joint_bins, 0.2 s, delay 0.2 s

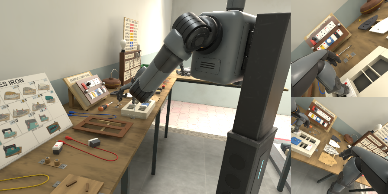R joints 8 40 0 121 45 -84 5, 537 -302 232, -1 0 -100, 94 34 -1, 96, tips 17 -13 122, 29 106 123, 6 107 125, -18 107 121. L joints 32 17 -51 81 -4 -83 85, 612 72 69, 4 2 -100, -88 -48 -4, 74, tips 15 0 123, 28 -90 125, 6 -91 125, -13 -40 67. Torso joints 760. Base. Camera -320 778 463, 70 -65 -30, -67 -74 6

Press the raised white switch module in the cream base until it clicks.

126 128 129 131 128 128 128 255 128 128 128 128 128 128 128 128 128 128 128 128 128 130 132 139 129 119 123 173 128 127 129 128 128 128 128 128 128 128 128 128 128 128 128 128
